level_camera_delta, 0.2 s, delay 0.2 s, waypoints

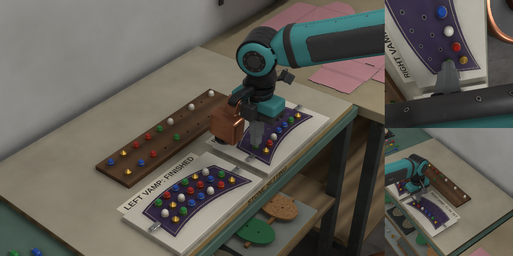R 123 788 1040, 0 100 0, 77 1 -64, 0. Camera 1648, -2 59 81, 100 3 0

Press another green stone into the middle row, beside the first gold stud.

R468485495499500499526
